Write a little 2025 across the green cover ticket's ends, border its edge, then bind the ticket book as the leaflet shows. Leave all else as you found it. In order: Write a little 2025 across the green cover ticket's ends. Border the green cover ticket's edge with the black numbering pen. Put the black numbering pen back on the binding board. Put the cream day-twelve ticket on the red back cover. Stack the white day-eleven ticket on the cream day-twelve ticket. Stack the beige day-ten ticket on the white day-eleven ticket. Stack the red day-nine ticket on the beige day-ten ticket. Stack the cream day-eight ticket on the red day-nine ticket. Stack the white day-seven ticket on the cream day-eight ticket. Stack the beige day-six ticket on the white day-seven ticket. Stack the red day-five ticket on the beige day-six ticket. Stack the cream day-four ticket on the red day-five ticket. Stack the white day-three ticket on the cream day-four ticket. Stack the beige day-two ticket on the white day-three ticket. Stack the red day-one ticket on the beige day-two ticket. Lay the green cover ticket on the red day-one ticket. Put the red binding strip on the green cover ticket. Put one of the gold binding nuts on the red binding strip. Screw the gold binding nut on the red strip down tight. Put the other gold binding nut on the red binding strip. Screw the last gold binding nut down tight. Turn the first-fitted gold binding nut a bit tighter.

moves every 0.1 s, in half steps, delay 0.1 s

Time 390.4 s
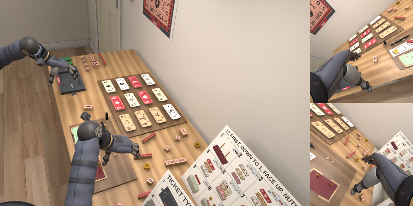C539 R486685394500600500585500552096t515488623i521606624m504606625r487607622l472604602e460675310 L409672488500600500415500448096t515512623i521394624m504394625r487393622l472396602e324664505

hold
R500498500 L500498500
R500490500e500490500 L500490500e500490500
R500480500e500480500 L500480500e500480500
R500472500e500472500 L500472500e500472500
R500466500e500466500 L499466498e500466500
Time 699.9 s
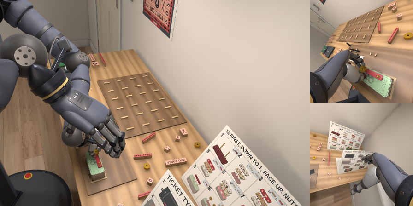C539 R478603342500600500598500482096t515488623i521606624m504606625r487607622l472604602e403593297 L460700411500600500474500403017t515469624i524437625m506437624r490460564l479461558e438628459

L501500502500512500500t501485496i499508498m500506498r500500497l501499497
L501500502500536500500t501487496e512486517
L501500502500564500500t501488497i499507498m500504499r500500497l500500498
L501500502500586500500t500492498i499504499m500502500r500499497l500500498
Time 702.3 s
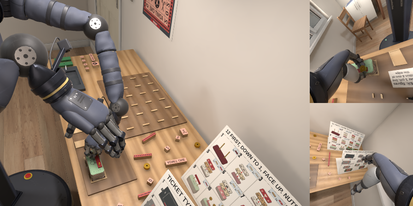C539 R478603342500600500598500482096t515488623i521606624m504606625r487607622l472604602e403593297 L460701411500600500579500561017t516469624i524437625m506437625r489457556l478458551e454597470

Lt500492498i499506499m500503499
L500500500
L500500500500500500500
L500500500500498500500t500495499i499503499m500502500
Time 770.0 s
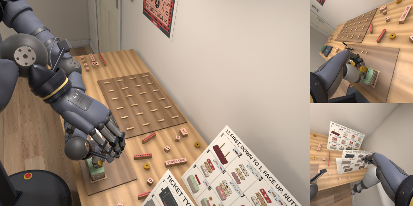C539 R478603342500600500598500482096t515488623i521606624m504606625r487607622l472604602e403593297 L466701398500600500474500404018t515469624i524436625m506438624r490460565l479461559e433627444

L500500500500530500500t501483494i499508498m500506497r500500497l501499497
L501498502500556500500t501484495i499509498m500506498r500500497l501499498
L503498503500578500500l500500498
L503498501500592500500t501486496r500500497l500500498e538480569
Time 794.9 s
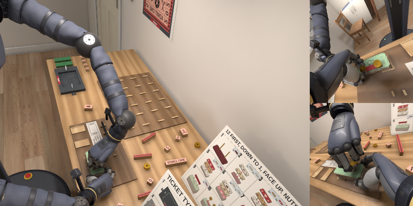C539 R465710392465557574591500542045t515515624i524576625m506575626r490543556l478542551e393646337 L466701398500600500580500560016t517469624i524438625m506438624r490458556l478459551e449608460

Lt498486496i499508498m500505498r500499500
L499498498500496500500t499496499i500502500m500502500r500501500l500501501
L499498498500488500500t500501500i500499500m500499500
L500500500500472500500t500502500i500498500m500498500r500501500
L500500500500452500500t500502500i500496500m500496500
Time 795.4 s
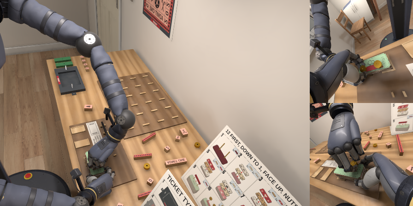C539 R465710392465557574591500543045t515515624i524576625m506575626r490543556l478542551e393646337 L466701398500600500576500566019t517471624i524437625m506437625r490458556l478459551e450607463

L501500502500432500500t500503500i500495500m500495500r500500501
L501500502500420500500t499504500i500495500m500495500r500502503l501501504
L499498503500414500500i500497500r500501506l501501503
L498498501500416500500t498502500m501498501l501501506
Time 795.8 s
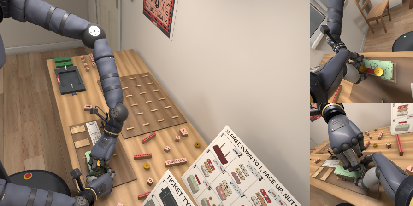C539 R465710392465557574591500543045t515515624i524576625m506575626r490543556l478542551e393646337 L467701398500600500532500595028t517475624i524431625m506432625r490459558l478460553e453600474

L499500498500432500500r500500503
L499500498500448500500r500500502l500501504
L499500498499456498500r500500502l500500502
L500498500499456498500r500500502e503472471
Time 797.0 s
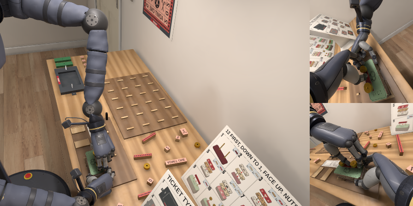C539 R465710392465557574591500543045t515515624i524576625m506575626r490543556l478542551e393646337 L466701398499600500452500588029t515475624i524431625m507432626r490459566l478461559e455587464

Lt500496500i500505500m500506500
Lt500499500i500506500m500505500
Lt500496499i500502499m500502499
Lt501485496i499506498m499506497r500500498l501500498
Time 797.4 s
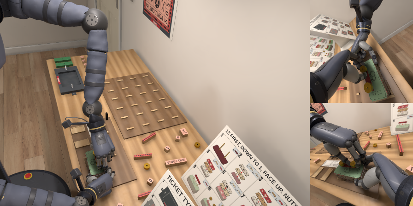C539 R465710392465557574591500542045t515515624i524576625m506575626r490543556l478542551e393646337 L466701398500600500452500588019t515472624i524437626m507438626r490459566l478461559e455587464

Lt502479493i498508497m499508496r500500497
Ll501500497
L500498500500504500500t503478492i498510496m500508496r500500497e500504506
L499498498500524500500t503476491i498512496m500510496r500500497l500500498e500510523
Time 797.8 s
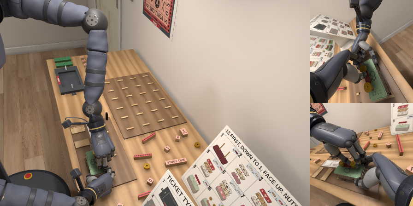C539 R465710392465557574591500543045t515515624i524576625m506575626r490543556l478542551e393646337 L466701398499600500453500588016t515469624i523437625m506439624r490460563l479461556e455588465

Rt502526494 L501498497499548498500t503475490m500510495l500500498
L499498498499570498500t502474490i498514495m499511495r500500497l500500498
L499498496500584500500m499510496l500499498
L499498496500590500500t499475490m499509496r500499497l500499498e491546512
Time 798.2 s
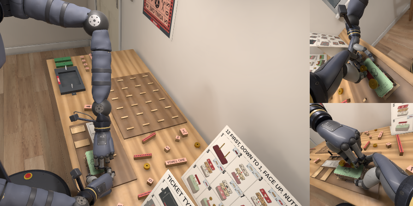C539 R465710392465557574591500542045t514515624i524576625m506575625r490543556l478542551e393646337 L466701398500600500500500600015t518469624i523437625m505442624r490460559l479460554e455592470

L499498496500590500500t498475491m500507497l500499498e485562505
L498498501500590500500t498477492i499513496l500499498e481568488
L499500503500586500500t497478492m501505498r499499498
L498500501501574502500t496480493i499513496l500499499
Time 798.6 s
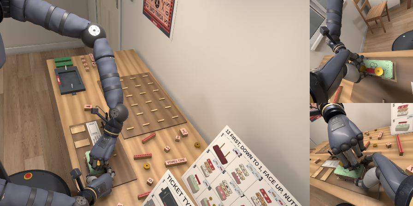C539 R465710392465557574591500542045t515515624i524576625m506575625r490543556l478542551e393646337 L467701398501600499562500578014t519468624i523436625m505442624r490459557l478459552e451605467

L497498499501556502500t494483494m501504498
L496498499500530500500t491484495i498513496m500503499r500498499
Lt489484494i499512496m500501499
L495500504t498487496m500499500
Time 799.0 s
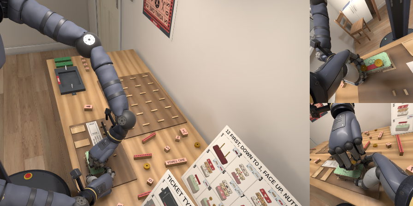C539 R465710392465557574590500543045t515515624i524576625m506575625r490543556l478542551e393646337 L467701397501600499580500560012t512467623i524436626m506444623r490457556l478458551e449607459

Lt501489497i499511497
Lt501493498i499507498
L497500503503498501500t500498499i499502499
L497500503503490501500t500501500i500499500
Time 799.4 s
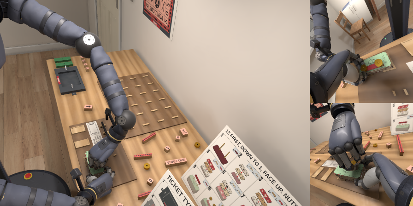C539 R465710392465557574590500543045t515515624i524576625m506575625r490543556l478542551e393646337 L467701397500600499580500561013t512467623i524435626m506443623r490457556l478458551e449607459

L495500504500472500500t500502500i500498500m500498500
L495500504500452500500t500503500i500497500m500496500
L497500503500432500500t500504500i500495500m500494500
L499500503500418500500t502507500m500489501r500501502l500500503
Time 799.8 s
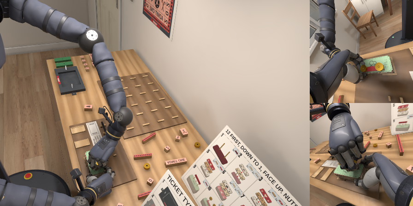C539 R465710392465557574591500543045t515515624i524576625m506575625r490543556l478542551e393646337 L467701398501600500556499583020t511471623i524432626m506440623r490457556l478458551e451604469

L498498501498412501500t503506501i500498500m501488502r500502506l501502505
L497498499498412501500t503503501m501493502r500502504l501503505
L496498499498414501500t502501501r500502506l501502504
L497498499498418501500m500501500r500501505l500500503
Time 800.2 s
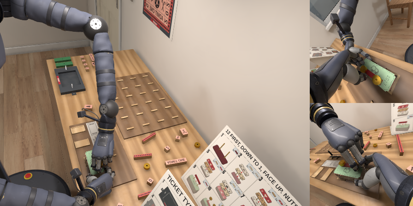C539 R465710392465557574591500543045t515515624i524576625m506575625r490543556l478542551e393646337 L466701398500600500494500600032t514476624i524430626m506429626r490459561l479461556e455593471

L500500500500436500500r500501505l500500503e504458458
L503500503502454499500r500500502
L500502506502468499500r500500501e500498494
hold
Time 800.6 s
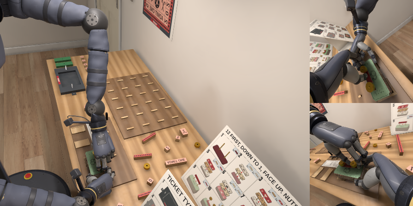C539 R465710392465557574591500542045t515515624i524576625m506575626r490543556l478542551e393646337 L467701398500600500456500590031t515476625i524430626m506430625r490460565l478461559e455587465

hold
L499500498500500500500
L499500498
Lt500494500i500506500m500505500
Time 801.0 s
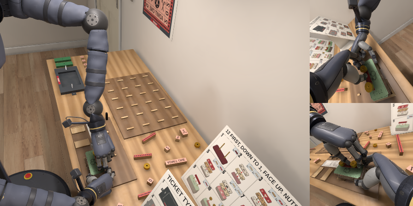C539 R465710392465557574591500542045t515516624i524576625m506575626r490543556l478542551e393646337 L466701398500600500455500589031t515476625i524430626m506430625r490460566l478461559e455588465

hold
Lt500494500i499506500m500505500
Lt500495500i499506500m500505500
Lt500498499i500502499m500501499
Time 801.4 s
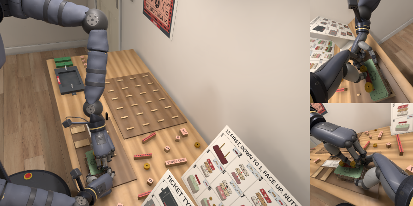C539 R465710392465557574591500542045t515516624i524576625m506575626r490543556l478542551e393646337 L466701398500600500455500589020t515471625i524436626m506436625r490460566l478461559e455588465

Lt501486496i499506498m500505498r500500499l501500499
Lt503476491i498511496m499509496r500500497l501500497
Lt503473489i498513495m499510495
L499498498500510500500t503473489i498515495m500510496r500500497
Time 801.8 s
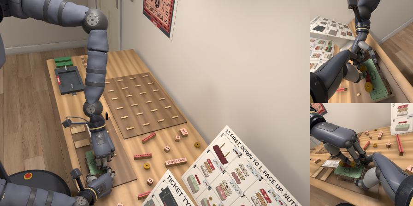C539 R465710392465557574591500542045t515515624i524576625m506575626r490543556l478542551e393646337 L466701398500600500455500589015t515468624i524437625m505440624r490460563l479461557e455588465

L501498497500532500500t503474490m500508496r500500497l501500498
L501498496500554500500m500508497l501499498
L499498496500574500500t501476491m500507497r500500497l500500498
L499498496500586500500t499477492i498513496m500505498r500500497l500500498
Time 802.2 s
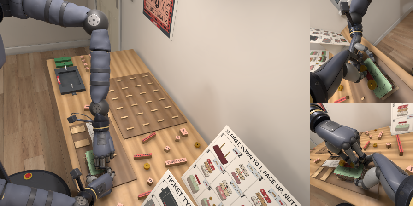C539 R465710392465557574591500542045t514515624i524576625m506575625r490543556l478542551e393646337 L467701398501600500491500600014t520469624i524437625m505442623r490460560l479460555e455591470

L497498497498590501500t496479492i498512496m500503499l500500498e488556515
L495498498498586501500t491480493m501500500r500499498l500499498e484564503
L496500499501572502500t487482494i498511497m501498501e482556485
L494500500501550502500t491485494i498512496m501496501r500499499l500499499
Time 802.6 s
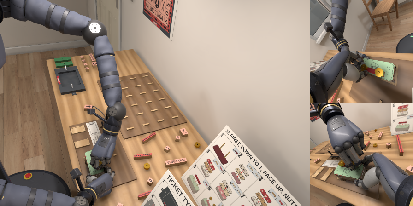C539 R465710392465557574591500543045t514515624i524575625m506575625r490543556l478542551e392646337 L467701397501600500549500587012t516466624i524434626m506445622r490459558l479460552e452603470

L490502501501524502500t497487495r499499499l500499499e492520490
Lt505492498i499512497m500502499
Lt506491498i499513496r499499499l500499499
L493500505t506488497i499514496m500504499r500499499
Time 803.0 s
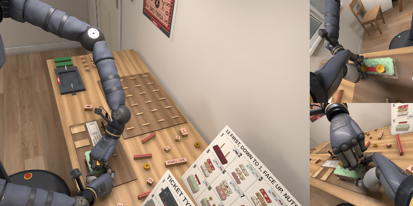C539 R465710392465557574590500543045t515515624i524575625m506575625r490543556l478542551e393646337 L467701397500600499557500582010t510465623i523437626m506444622r490458557l478459551e451605468

hold
Lt506489497i499511497r500499499
L493502505501518502500t506492498i499510497m500499501
L493502505503552501500t506493499i499509497m500498501
L491502505503560501500t505495499m500497501
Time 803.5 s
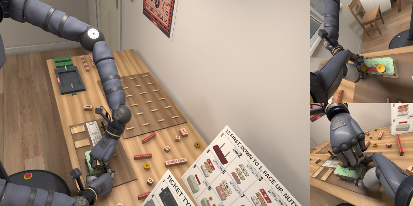C539 R465710392465557574590500543045t515515624i524575625m506575625r490543556l478542551e393646337 L467701397500600499565500576010t512465623i524436626m506445623r490457556l478458551e450607463

L491502505501536502500t504495499i499510497
Li498508498m500498501
L496502506
Li498509497
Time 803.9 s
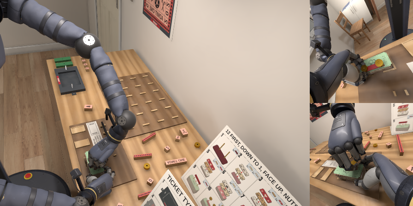C539 R465710392465557574590500543045t515515624i524576625m506575625r490543556l478542551e393646337 L467701397500600499580500560014t512468624i524436626m506443623r490457556l478458551e449608459

L496502506502500499500t505493499
hold
L498502505t505492498i499509498m500501499
Lt503495499i500505499
